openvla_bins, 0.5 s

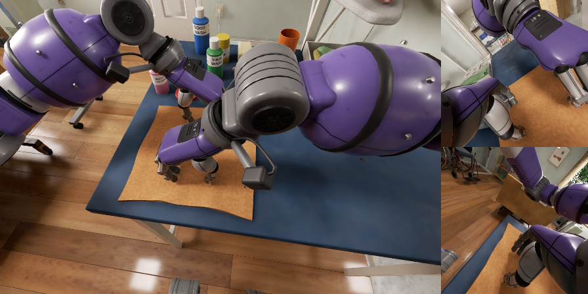R -55 54 358, 1 56 83, -99 -11 8, 48, tips 15 15 124, 21 78 126, 4 78 126, -12 79 122. L -34 -57 431, 0 56 83, -99 -12 8, 48, tips 15 -15 124, 21 -78 125, 4 -78 125, -13 -78 122. Base. Head 8 56. Camera 355, 0 -56 -83

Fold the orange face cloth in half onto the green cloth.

126 130 131 128 128 128 127 128 128 128 128 128 128 128 128 128 128 128 128 126 130 131 128 128 128 127 128 128 128 128 128 128 128 128 128 128 128 128 128 128 128 128 128
